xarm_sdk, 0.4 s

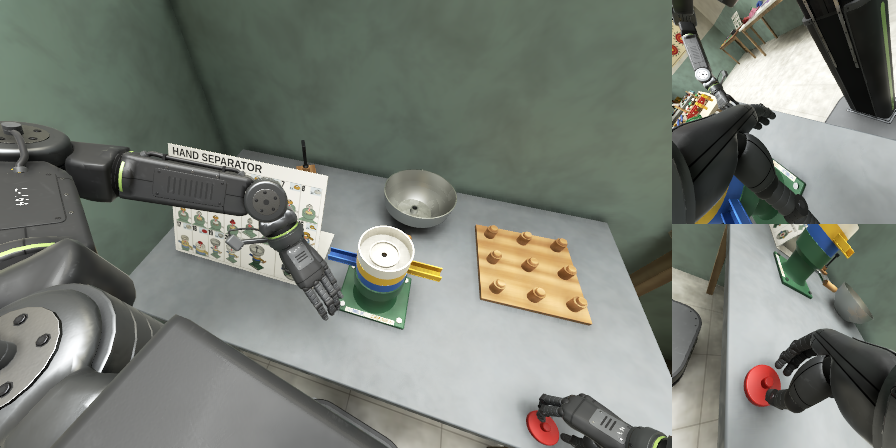R 332 -303 803, 0 0 -100, 47 88 0, 26, tips 13 20 105, 20 59 105, 5 58 105, -9 34 55, -18 32 50. L 300 200 922, 0 0 -100, 35 94 0, 81, tips 13 28 92, 18 -106 93, 3 -107 94, -10 -107 91, -25 -101 74. Base. Head 28 50. Camera 120 36 1416, 56 30 -77, 47 -88 0
right.set_servo_cartesian([331.7, -303.5, 803.5, 180.0, 0.0, 151.8])
right.set_gripper_position(273)
right.move_thumb(12.9, 19.9, 104.6)
right.move_index(19.9, 58.6, 105.2)
right.move_middle(4.8, 58.2, 104.9)
right.move_ring(-8.6, 33.7, 55.3)
right.move_little(-18.4, 32.5, 50.4)
left.set_servo_cartesian([300.0, 199.6, 921.7, -180.0, 0.2, 159.3])
left.set_gripper_position(850)
left.move_thumb(12.7, 27.7, 92.1)
left.move_index(17.5, -106.4, 92.9)
left.move_middle(3.0, -107.0, 94.0)
left.move_ring(-10.4, -107.4, 90.8)
left.move_little(-24.5, -101.3, 74.5)
base.move(0.0, 0.0, 0.0)
head.move(27.8, 50.4)

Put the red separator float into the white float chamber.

right.set_servo_cartesian([330.3, -301.8, 792.8, 180.0, -0.1, 151.9])
right.move_thumb(13.0, 20.2, 104.5)
right.move_index(19.1, 58.5, 105.2)
right.move_middle(4.8, 58.1, 105.0)
right.move_ring(-8.6, 33.7, 55.6)
right.move_little(-18.2, 32.5, 50.6)
left.move_thumb(12.9, 27.7, 92.2)
left.move_index(17.4, -105.8, 92.6)
left.move_middle(3.0, -106.5, 94.4)
left.move_ring(-10.3, -107.9, 91.0)
left.move_little(-24.5, -102.2, 73.4)
